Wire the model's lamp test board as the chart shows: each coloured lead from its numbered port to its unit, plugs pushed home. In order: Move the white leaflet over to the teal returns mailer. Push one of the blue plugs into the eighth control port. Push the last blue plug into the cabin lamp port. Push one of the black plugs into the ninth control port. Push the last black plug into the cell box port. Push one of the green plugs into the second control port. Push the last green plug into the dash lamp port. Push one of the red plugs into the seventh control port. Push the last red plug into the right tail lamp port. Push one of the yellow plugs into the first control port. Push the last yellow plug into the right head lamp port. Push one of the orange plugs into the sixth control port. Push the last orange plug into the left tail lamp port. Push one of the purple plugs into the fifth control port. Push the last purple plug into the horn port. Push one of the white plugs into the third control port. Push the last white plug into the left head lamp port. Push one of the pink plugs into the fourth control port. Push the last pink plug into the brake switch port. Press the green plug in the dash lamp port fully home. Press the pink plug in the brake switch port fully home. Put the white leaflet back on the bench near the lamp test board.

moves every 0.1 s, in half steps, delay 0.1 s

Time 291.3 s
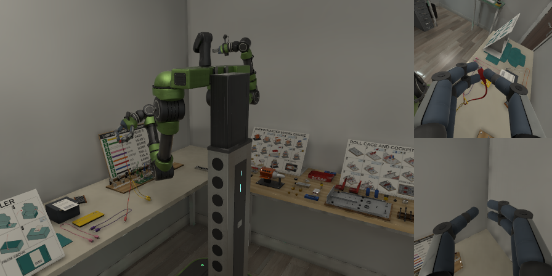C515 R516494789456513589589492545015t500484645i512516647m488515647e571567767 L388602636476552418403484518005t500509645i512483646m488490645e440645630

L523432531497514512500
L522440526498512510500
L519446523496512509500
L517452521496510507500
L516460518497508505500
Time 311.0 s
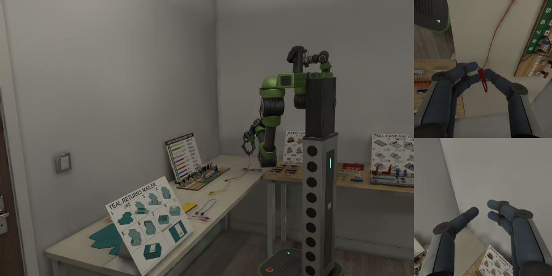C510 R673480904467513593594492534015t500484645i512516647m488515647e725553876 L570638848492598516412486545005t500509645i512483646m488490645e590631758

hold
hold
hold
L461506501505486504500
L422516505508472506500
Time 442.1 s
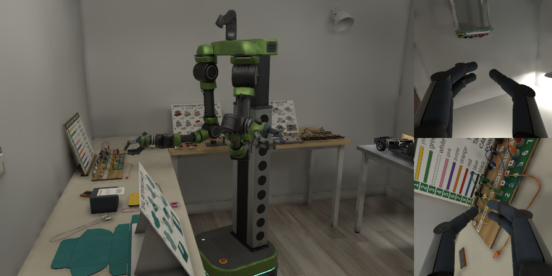C514 R383636724411545509542572555015t500483646i512516647m488515646e506620785 L564578547544521413589477540021t500520645i512482646m488481646e542618658

R542504442531460509500
R542504442532460511500
R546506445532460511500
R548506444532460511500
R550506443531460509500
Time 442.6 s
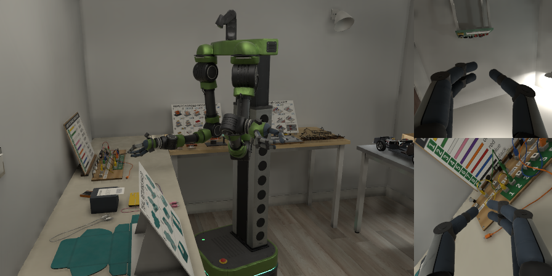C514 R391637712408538494520559578015t500483646i512516647m488515646e509619788 L564578547544521413589477540021t500520645i512482646m488481646e542618658

R551506444532460511500
R552506446532460511500
R553504445530460512500
R554504447530460512500
R554506447530460512500
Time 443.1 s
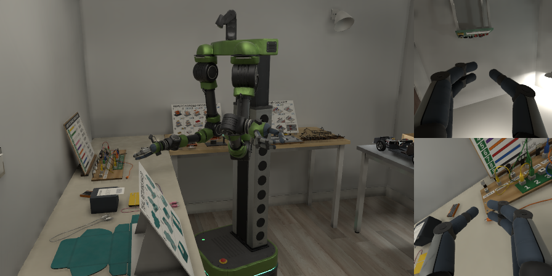C514 R401638700409534478493541591015t500483646i512516647m488515646e510619791 L564578547544521413589477540021t500520645i512482646m488481646e542618658

R555508451530460512500
R555508451530460512500
R554506454530460512500
R554506454530460512500
R553506457532460514500
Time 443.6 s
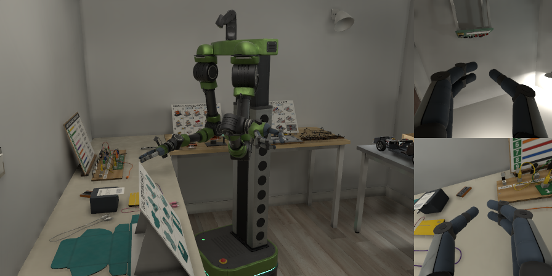C514 R411640690414533461466519592015t500483646i512516647m488515646e510619792 L563578547544521413589477540021t500520645i512482646m488481646e542618658

R552508458532460514500
R551506460532460514500
R549506461532462514500
R547504462532462514500
R546504463532462514500
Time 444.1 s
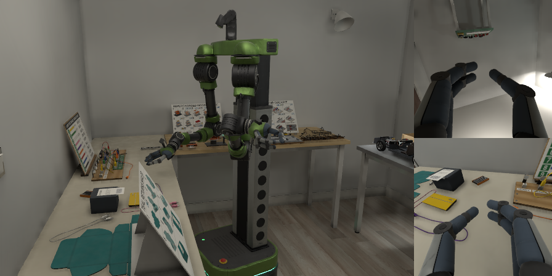C514 R422641681423535446442496581015t500483646i512516647m488515646e509619792 L563578547544521413589477540021t500520645i512482646m488481646e542618658

R543504463532460514500
R541504464533460516500
R540502465531462517500
R535500465531462517500
R533500466532462514500
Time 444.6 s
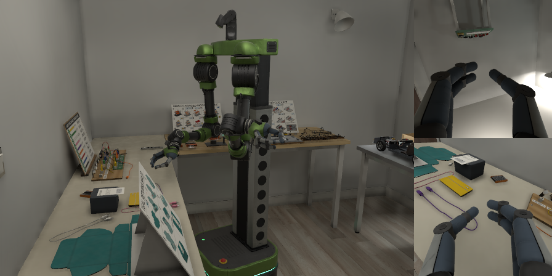C514 R430642673435540436425473560015t500483646i512516647m488515646e505620788 L563578547544521413589477540021t500520645i512482646m488481646e542618658

R529498466529462513500
R522498478522472510500
R512498488
hold
hold
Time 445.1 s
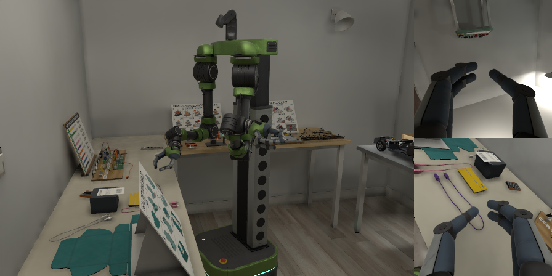C514 R436643667445547430417458537015t500483646i512516647m488515646e501620783 L564578547544521413589477540021t500520645i512482646m488481646e542618658

hold
R501498502
R501492502e499494498 L501492502e500494500
R501482502e499482498 L501480502e500482500
R501466502e499466498 L502464503e500466500
R501450502e499454498 L502448503e499452498
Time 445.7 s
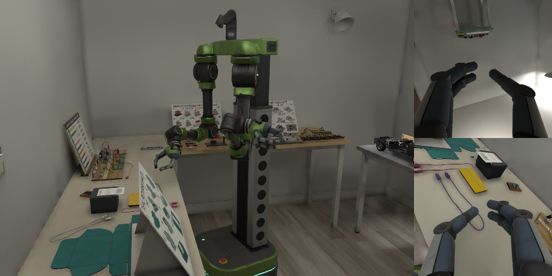C514 R436642667446547430417457536015t500483646i512516647m488515646e501620782 L564578547544521413589477540021t500520645i512482646m488481646e542617658

R501436502e499446498 L502434503e499444494
R502428503e499444498 L500428504e498442492
R502434503e499444498 L500434504e498442497
R501440502e499444498 L499440503e499444498
R499444503e499444498 L501442502e500444500
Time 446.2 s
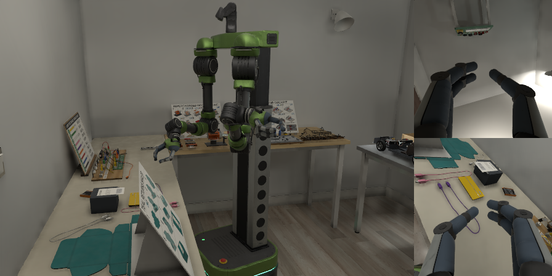C514 R436630667446547430417457536015t500483646i512516647m488515646e500610782 L564566547544521413589477540021t500520645i512482646m488481646e541607657

R499444503e499444498 L501440502e500444500
R500442504e500444500 L502440503e499442498
R502444503e500444500 L502442503e501444502
R502442503e500444500 L502442503e500444500
R501444502e499444498 L502444503e500444500
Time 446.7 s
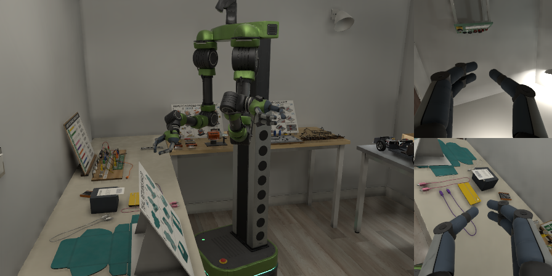C514 R436619667446547430417457536015t500483646i512516647m488515646e500599782 L564555547544521413589477540021t500520645i512482646m488481646e541596657

R501444502e499444498 L502442503e500444500
R501446502e499444498 L499444503e500444500
R501444502e500444500 L499444503e500444500
R502448503e500444500 L499446503e499444503
R502454503e501444502 L502454503e502446508
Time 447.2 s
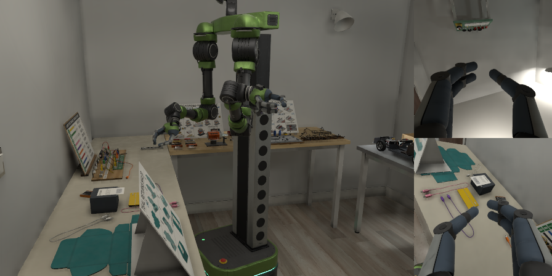C514 R436609667446547430417457536015t500483646i512516647m488515646e500588782 L564544547544521413589477540021t500520645i512482646m488481646e541585657

R502468503e500456500 L502468503e502458508
hold
hold
R499496503
hold
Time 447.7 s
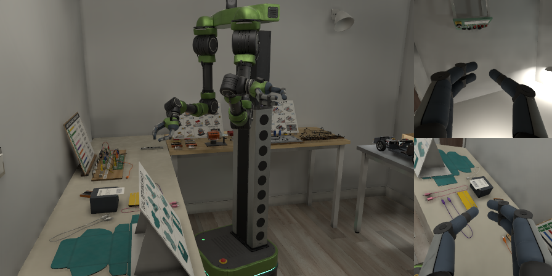C514 R436603667446547430417457536015t500483646i512516647m488515646e501580782 L564538547544521413589477540021t500520645i512482646m488481646e542578658

hold
hold
hold
B505496500
B515487499
B526477499
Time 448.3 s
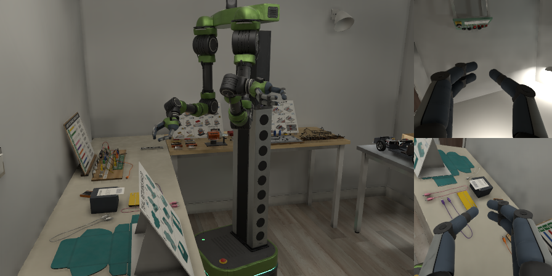C514 R436603667446547430417457536015t500483646i512516647m488515646e500580782 L563538547544521413589477540021t500520645i512482646m488481646e541578658

B536468498
B543462498
B547458498
B547459498
B543461498
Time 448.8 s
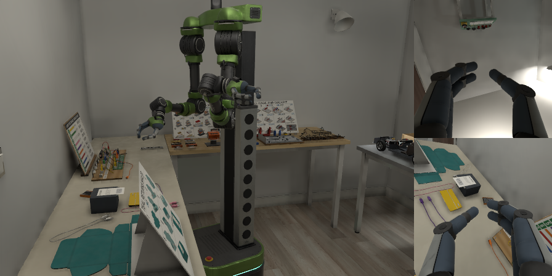C514 R411603674445547431417458537015t500483646i512516647m488515646e477580789 L538538553544521412589477539021t500520645i512482646m488481646e517578665

B537467498
B528475499
B518485499
hold
hold
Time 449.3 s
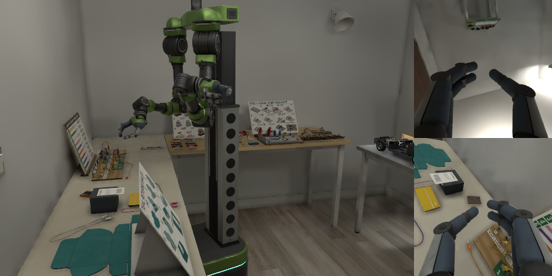C514 R388603681445547431417458537015t500483646i512516647m488515646e455580795 L514538559543520412589477539021t500520645i512482646m488481646e494578670

hold
hold
hold
hold
hold
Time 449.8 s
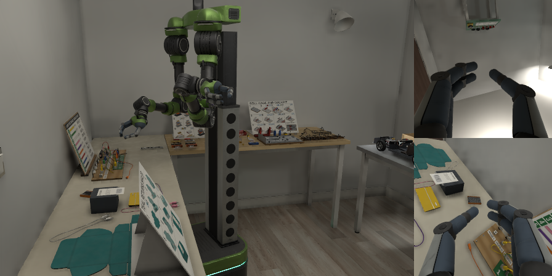C514 R389602680445547431417457537015t500483646i512516647m488515646e455580795 L516539558543521412589477539021t500520645i512482646m488481646e494578670

hold
L507498503
hold
hold
hold
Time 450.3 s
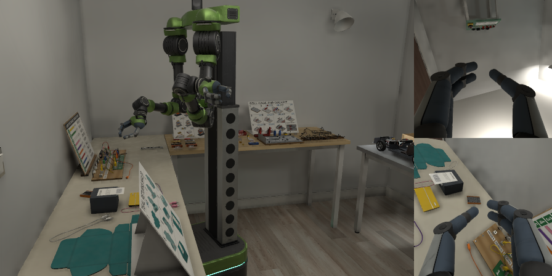C514 R389603680445547431417457537015t500483646i512516647m488515646e455580795 L515538559543521412589477539021t500520645i512482646m488481646e494578670

hold
R500528519500484500500t500498499i500502500m500502500
R500556535499470498500
R497590550499456498500
R494606552499452498500
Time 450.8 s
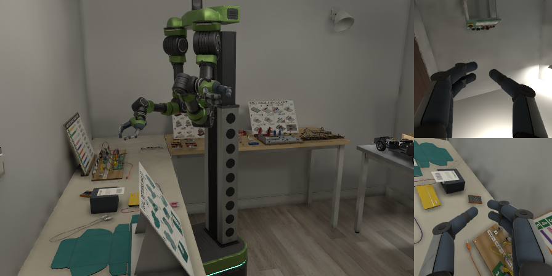C514 R388606682449547428415457532017t500482645i512517647m488516646e455580795 L515538558543521412589477539021t500520645i512482646m488481646e494578670

R492618553500450500500
R494624552500450500500
R500628556500450500500
R507628559500450500500
R516624565500450500500
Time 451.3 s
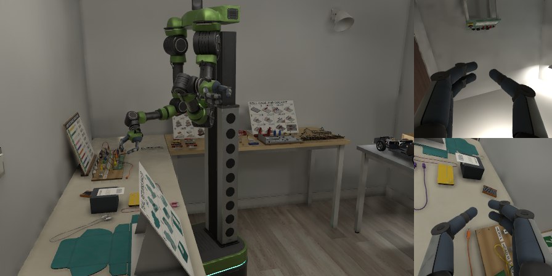C514 R388629692476547415409458502019t500481645i512517647m488517646e453581791 L515538559543521412589477539021t500520645i512482646m488481646e494578670

R519616563500452500500
R513604537500464500500
R500588504 L502498503
R495560487
hold
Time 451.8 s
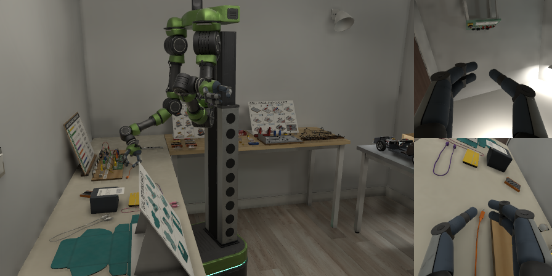C514 R390651700501546411412458477019t500481645i512517647m488517646e441580785 L515538559543521412589477539021t500520645i512482646m488481646e494578670

hold
hold
hold
hold
R498516492
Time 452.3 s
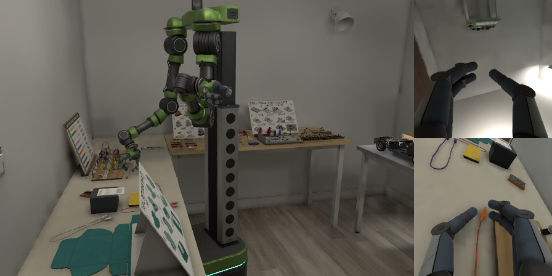C514 R390656699501547412413458476019t500481645i512517647m488517646e438579782 L515538559543521412589477539021t500520645i512482646m488481646e494578670

R494532482500498500500
R490538476
R489534474
R491524482
R497518490
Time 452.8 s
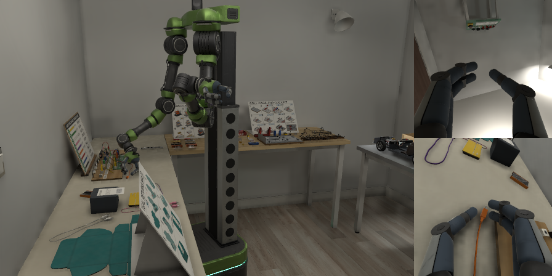C514 R388661695502547412413458475019t500481645i512517647m488517646e432578778 L515538559543521412589477539021t500520645i512482646m488481646e494578670

R497514499
R498512501
hold
R499508503t500499501
hold
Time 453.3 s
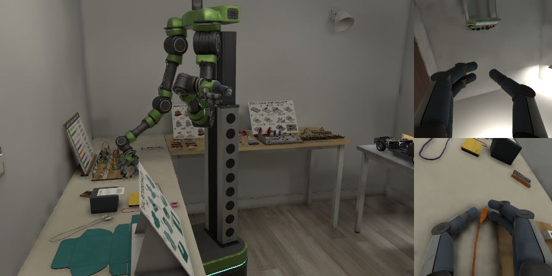C514 R388663694503547412413458475017t500483644i512517647m488517646e428576775 L515538559543521412589477539021t500520645i512482646m488481646e494578670

hold
Rt500497502
Rt500496502
Rt500498501m500491500
Rt500508500m500482493
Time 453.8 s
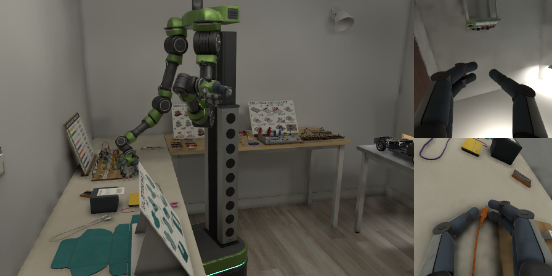C514 R388663694503546411413458475016t500484645i512517647m488517646e427576775 L515538559543521412589477539021t500520645i512482646m488481646e494578670

Rt500518496m500482493
Rm500486493
Rm500481490
hold
hold
hold
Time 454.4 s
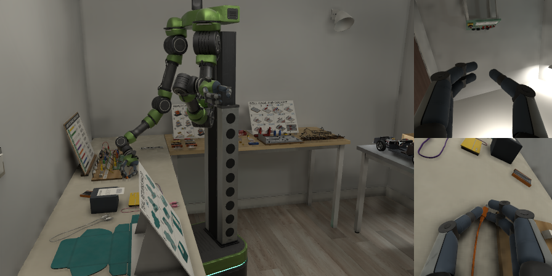C514 R387664694502547412413458475005t500491645i512517647m488510645e427576775 L515538559543521412589477539021t500520645i512482646m488481646e494578670

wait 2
R501486502
R501466502
R501438502
R500418504499502498500
R496424505496514493500
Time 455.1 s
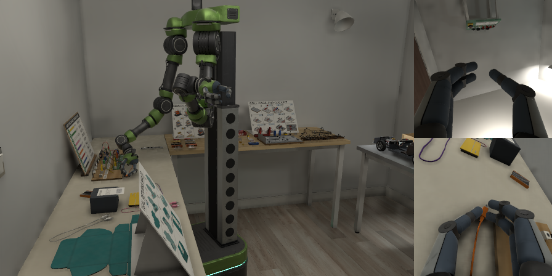C514 R387660694502547412413458475006t500491645i512517647m488510645e431577777 L515538559543521412589477539021t500520645i512482646m488481646e494578670

R489442509494526485500
R483460510491536477500
R478470513491540473500
R477474516490540471500
R476476519492542470500
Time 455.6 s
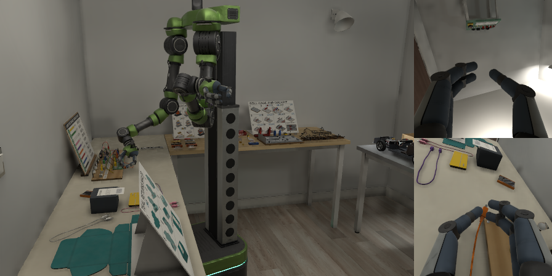C514 R385649695493545411406466491006t500491645i512517647m488510645e439579783 L515538559543521412589477539021t500520645i512482646m488481646e494578670

R477476520492540470500
R477476520493540469500
R476478522493540469500
R475480524495538468500
R473480525494538466500
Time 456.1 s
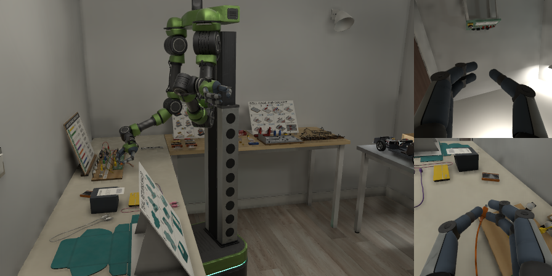C514 R379644698477544413403487519006t500491645i512517647m488510645e444580786 L515538559543521412589477539021t500520645i512482646m488481646e494578670

R472480528494538466500
R473480530494536466500
R472480531494536466500
R470482532495536464500
R470482532495536464500
